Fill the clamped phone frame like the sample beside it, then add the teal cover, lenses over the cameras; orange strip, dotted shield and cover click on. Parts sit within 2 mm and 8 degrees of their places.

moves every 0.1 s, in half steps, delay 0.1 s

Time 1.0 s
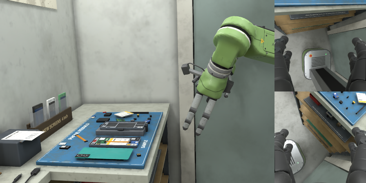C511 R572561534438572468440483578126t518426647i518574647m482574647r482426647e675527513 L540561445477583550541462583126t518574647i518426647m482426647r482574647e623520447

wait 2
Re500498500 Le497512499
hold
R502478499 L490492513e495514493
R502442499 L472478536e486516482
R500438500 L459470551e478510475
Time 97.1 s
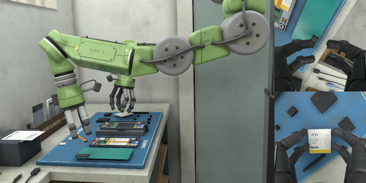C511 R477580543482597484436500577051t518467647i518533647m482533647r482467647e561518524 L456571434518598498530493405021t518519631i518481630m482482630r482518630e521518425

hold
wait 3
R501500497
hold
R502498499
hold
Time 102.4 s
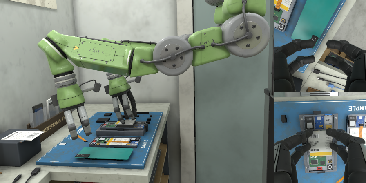C511 R488576494526596490480495402025t518478645i518519644m482529647r482471646e548517512 L456572434518598498529493404021t518519631i518481630m482482630r482518630e521518425

hold
hold
R501504502
R501508502502500499500
R501508502
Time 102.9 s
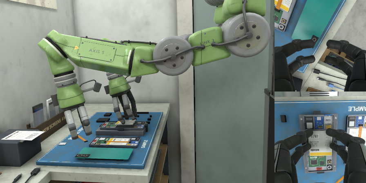C511 R488577494526596489481494402025t518478645i518519644m482529647r482471646e548517512 L456572434518598498529493404021t518519631i518481630m482482630r482518630e521518425

R503506501
R503504501
R503502501
hold
R503500501
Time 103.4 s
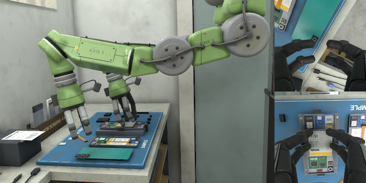C511 R487579494527596490481495402025t518478645i518519644m482529647r482471646e547518512 L456572434518598498529493404021t518519631i518481630m482482630r482518630e521518425

R501500502
R500500504
hold
Rm500489497
Rt500497501i500504501m500493498r500506499
Rt500490502i500511502m500501499r500499500
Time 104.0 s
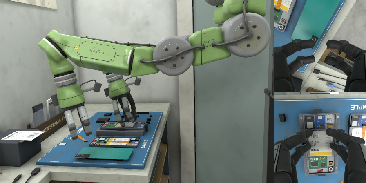C511 R487579494527596490481495402025t518478645i518519644m482530647r482471646e547518512 L456571434518598498529493404021t518519631i518481630m482482630r482518630e521518425

Rt500486502i500516502m500506500r500493500
Rm500507500r500492500
hold
Rm500503500
Rm500501500r500494501
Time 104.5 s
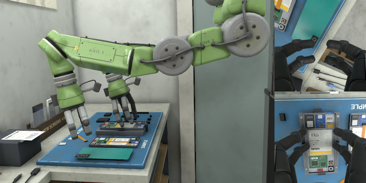C511 R487579494526596490481495402054t518465647i518535646m482536647r482468646e547518512 L456572434518598498529493404021t518519631i518481630m482482630r482518630e521518425

Ri500501500
Rr500494501
Rr500493501
R503502503
Rr500492501
Rr500491501
hold
Rr500490501
hold
Rr500489501
hold
Rr500488501 L502500504
R503496503 L494504516500504500500
R503492507r500487501 L484510533502510499500
R504488520 L468520558504518498500
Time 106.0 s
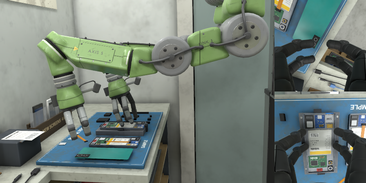C511 R487578494526596490481495402056t518464647i518536646m482536647r482462647e547518512 L455572436518598498527493404021t518519631i518481630m482482630r482518630e521518426

R503484538r500501500 L458528579504524498500
R504490564r500507499 L452530589504528500500
R506496585r500509499 L452532589506528499500
R509500594 L451532587506528499500
R509496596 L454530584506526499500
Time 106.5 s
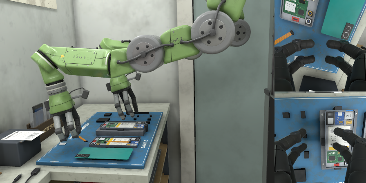C511 R488576510526596490480495402056t518464647i518536646m482536647r482462646e549517516 L443581457521598498504497400021t518519631i518481630m482482630r482518630e506516435

R509494596 L465522565505520502500
R509492596e495482528 L477512543505514502500
R509490594e491474528 L491506519
R509488594e487478530
R508486593e484488533
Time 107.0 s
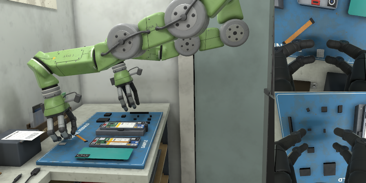C511 R490575536526596489480494402056t518464647i518536646m482536647r482464646e549514523 L436585470521598498491500400021t518519631i518481630m482482630r482518630e494508444

R507488591e484490533
R504490570e485488526 L502498499
R505492546
R504496520
hold
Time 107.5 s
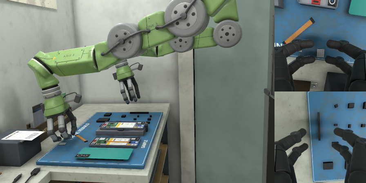C511 R491572554526596489480494402056t518464647i518536646m482536647r482464646e546510531 L436585470521598498491500400021t518519631i518481630m482482630r482518630e494507444

hold
R501498497
R502498499
L504498498
hold
L504504498500502500500
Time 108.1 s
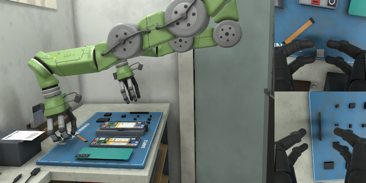C511 R491572554526596490481495402056t518464647i518536646m482536647r482464646e546510531 L436585470521598498491500400021t518519631i518481630m482482630r482518630e494508444

L505514496500506500500
L505518496
L505512498
L504506498
L504504498
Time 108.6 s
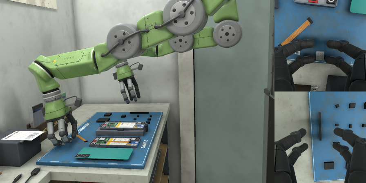C511 R491572554526596490481495402056t518464647i518536646m482536647r482464646e546510531 L436589469521598497488500401021t518519631i518481630m482482630r482518630e493508445

L504502498
hold
hold
Lt500496500i500502501m500502501r500498501
Lt500494500i500504501m500504501r500496501
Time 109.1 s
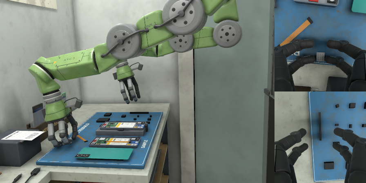C511 R491572554526596490481495402056t518464647i518536646m482536647r482464646e546510531 L436590469521598497488500401021t518518631i518481630m482482630r482518630e493508445

Li500505500m500505500r500495500
Lt500496500i500505500m500505500r500495500
Lt500497500i500505500m500505500r500495500
Li500505500m500501500r500499500
Lt500497500i500505500m500500499
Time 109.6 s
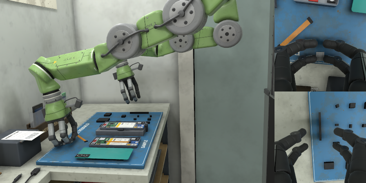C511 R491572554526596490481495402056t518464647i518536646m482536647r482464646e546510531 L436589469521598498488500401007t518511631i518488631m482486632r482514632e493508445

Lt500497500i500505500r500500499
Lt500496500i500505500
Lt500496500i500504500
Lt500496500
Lt500500499i500503498m500503499r500497499
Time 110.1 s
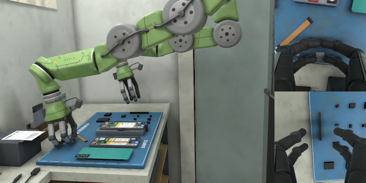C511 R491572554526596490481495402056t518464647i518536646m482536647r482464646e546510531 L436590469521598497488500401000t518507631i518493632m482486631r482514631e493508445

Lt500500498i500504497m500504498r500496498
Lt500499498i500505497m500505498r500495498
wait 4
L505498496
hold
hold
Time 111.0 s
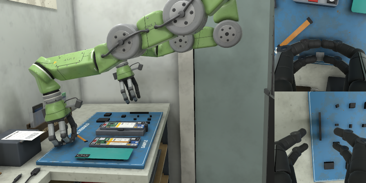C511 R491572554526596490481495402056t518464647i518536646m482536647r482464646e546510531 L436590469521598498488500401000t518507630i518495631m482486631r482514631e493508445

Li500503498
Lt500499499
hold
L504492498
L506484499
L515474509499490503500
L526468519500474504500
L542466536498454505500
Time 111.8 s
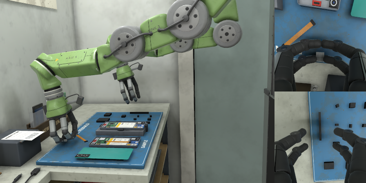C511 R491572554527596490481495402056t518464647i518536646m482536647r482464646e546510531 L438586471520598498493499400000t518508630i518495630m482486631r482514631e496509444

L555468550498440505500
L562480556500432504500
L562492558502428504500
L560500557501430502500i500502499e550522504
L558500558502430499500e547522503
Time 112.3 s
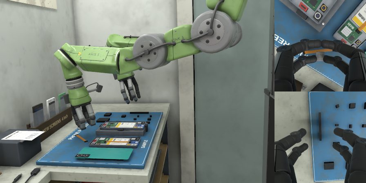C511 R491572554527596490481495402056t518464647i518536646m482536647r482464646e546510531 L452581485513599507549500413000t518508630i518495630m482486631r482514631e511515444

L560500557504430498500
L560500557505430498500
L560500557507430495500
L556498554507432495500
L546500541505448496500
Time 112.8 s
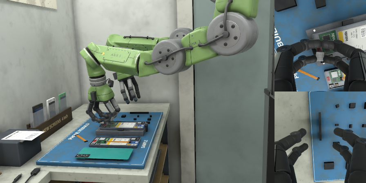C511 R491572554527596490481495402056t518464647i518536646m482536647r482464646e546510531 L467581501507598517592501460000t518508630i518495630m482486631r482514631e524520445

L531500526505466498500
L514498511504484498500t500499499
hold
hold
L501498497500500500500
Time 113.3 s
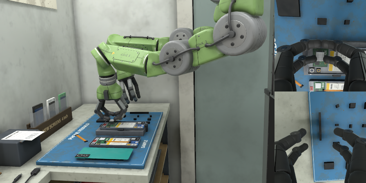C511 R491572554527596490481495402056t518464647i518536646m482536647r482464646e546510531 L472581506504598521598500481000t518508630i518495630m482486631r482514631e530521445

hold
hold
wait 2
L501500497
L499500498
L499500498
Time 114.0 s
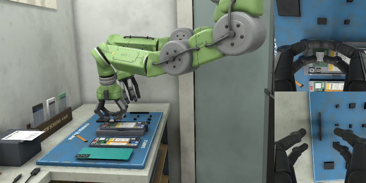C511 R491572554526596490481495402056t518464647i518536646m482536647r482464646e546510531 L472581506504598521598500481000t518508630i518495630m482486631r482514631e530521445

hold
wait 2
L501504497
L499508498
L499508498499500498500
L502506499
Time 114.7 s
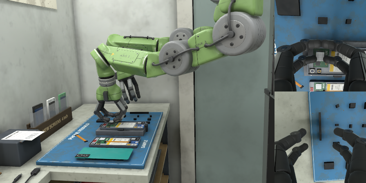C511 R491572554526596490481495402056t518464647i518536646m482536647r482464646e546510531 L471582506504598520598500481000t518508630i518495630m482486631r482514631e529521445

L502504499t500502500i500498499m500502498r500497498
Lt500508500i500490500m500498499r500502499
Lt500511501i500486501m500495500r500505500
Lt500510501i500487501m500495500r500506500
Lt500505500r500504500
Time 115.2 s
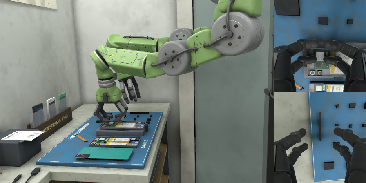C511 R491572554526596490481495402056t518464647i518536646m482536647r482464646e546510531 L471583506505598520598499481011t518515630i518487630m482484630r482515630e529521445

Lt500501500i500497500
hold
hold
hold
L501494497
L502490499t500496500i500503500m500503500r500497500
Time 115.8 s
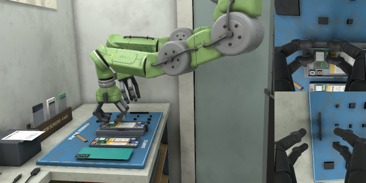C511 R491572554526596490481495402056t518464647i518536646m482536647r482464646e546510531 L471583506505598520598499481023t518519631i518480631m482481630r482519630e529521445

L503492501501500502500t500494500i500505500m500505500r500495500
L503496503i500505500
L504500505t500496500i500505500m500505500r500495500
L502500505i500505500m500505500r500495500
L502502504t500497500i500505500m500505500r500495500
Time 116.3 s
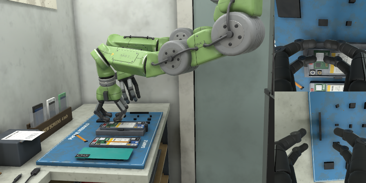C511 R491572554526596490481495402056t518464647i518536646m482536647r482464646e546510531 L472582507504598520598500481011t518513631i518486631m482486630r482514630e529521445

L503504501501500502500t500497500i500505500m500505500r500495500
L504508498t500496500i500505500m500505500r500495500
L503510497t500496500i500505500m500505500r500495500
L501514497t500496499i500505499m500505500r500495500
L502518499t500496500
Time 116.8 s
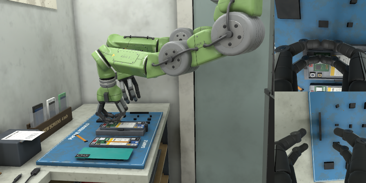C511 R491572554526596490481495402056t518464647i518536646m482536647r482464646e546510531 L471583508503598521598501481000t518508631i518493631m482493630r482507630e529521446

L504522498t500497498i500506497m500504498r500496498
L504524498t500498498i500504498m500503499r500497499
L504524498
Lr500496501
L505512496r500496501
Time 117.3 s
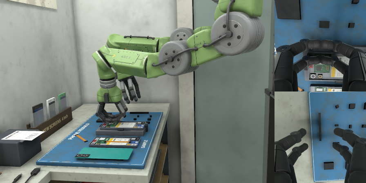C511 R491572554526596490481495402056t518464647i518536646m482536647r482464646e545510531 L471584508503598520598501481000t518507630i518494631m482495628r482507628e528521446

L504502494
L504494494
L502486495t500499499m500502500r500498500
L503480497t500501500i500500499m500499500r500501500
L503480497t500505500i500494500m500494500r500506500
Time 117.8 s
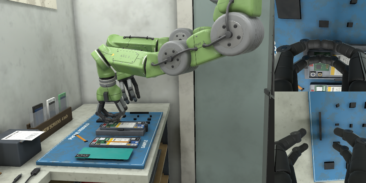C511 R490572555527596490481495402056t518464647i518536646m482536647r482464646e545510531 L471582508504598520598500481000t518507630i518494631m482494630r482507630e529521446

Lt500508500i500490500m500491500r500509500
L502494499
Lt500503500i500495500r500504500
hold
hold
